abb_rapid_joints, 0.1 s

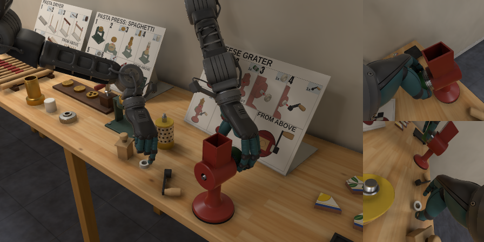R joints -21 9 -49 90 -52 -65 81, 227 -60 43, -3 -13 -99, 97 -24 0, 34, tips 15 13 124, 15 80 125, 6 44 74, -10 40 66. L joints 10 11 -43 83 -4 -48 49, 483 5 128, -2 -21 -98, -100 6 0, 52, tips 15 -14 124, 21 -81 125, 4 -81 125, -12 -75 122. Torso joints 689. Camera 865 -547 637, -61 60 -52, 71 71 0
T_ROB_R: MoveAbsJ [-21.4,9.4,-48.8,89.5,-51.8,-65.4,80.7], vmax, fine, tool0;
T_ROB_R: g_MoveTo 34.0;
T_ROB_R: Set_thumb [15.1,13.0,124.5];
T_ROB_R: Set_index [14.9,80.4,125.3];
T_ROB_R: Set_middle [6.0,43.6,74.4];
T_ROB_R: Set_ring [-9.8,40.0,66.1];
T_ROB_L: MoveAbsJ [9.7,10.6,-43.5,82.9,-3.6,-47.9,49.1], vmax, fine, tool0;
T_ROB_L: g_MoveTo 52.2;
T_ROB_L: Set_thumb [15.4,-14.2,124.2];
T_ROB_L: Set_index [21.2,-81.3,125.4];
T_ROB_L: Set_middle [3.9,-81.4,125.1];
T_ROB_L: Set_ring [-12.4,-74.6,121.6];
Set_torso [689.5];

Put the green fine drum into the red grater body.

T_ROB_R: MoveAbsJ [-20.7,8.8,-48.7,86.5,-52.4,-63.9,82.4], vmax, fine, tool0;
T_ROB_R: g_MoveTo 27.1;
T_ROB_R: Set_thumb [15.1,18.1,124.5];
T_ROB_R: Set_index [14.9,75.4,125.3];
T_ROB_R: Set_middle [6.0,43.7,74.0];
T_ROB_R: Set_ring [-9.8,40.0,66.2];
T_ROB_L: MoveAbsJ [9.5,10.3,-43.3,82.9,-4.2,-48.1,49.6], vmax, fine, tool0;
T_ROB_L: g_MoveTo 39.6;
T_ROB_L: Set_thumb [15.4,-13.2,124.2];
T_ROB_L: Set_index [21.2,-82.3,125.4];
T_ROB_L: Set_middle [3.9,-82.4,125.1];
T_ROB_L: Set_ring [-12.4,-75.6,121.7];
